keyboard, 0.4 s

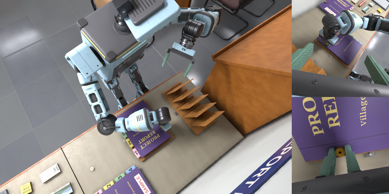R 77 1146 334, 0 100 0, -60 0 80, 21. L 130 795 525, -39 65 -66, -89 -9 45, 110. Base. Camera 1195, -2 90 43, 100 2 0

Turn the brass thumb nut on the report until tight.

R> r1 s1 q51 z9
